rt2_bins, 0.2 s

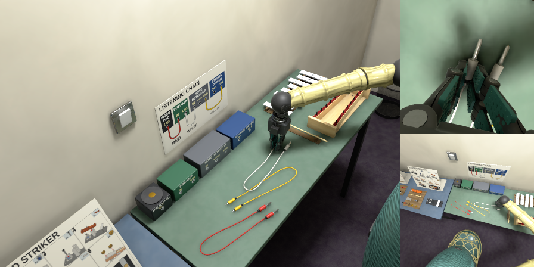R 698 -304 27, 3 1 -100, -99 -10 -3, 12. Camera 143 692 1133, 53 -52 -67, -75 -66 -9

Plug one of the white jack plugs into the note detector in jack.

0 129 146 147 144 110 146 255
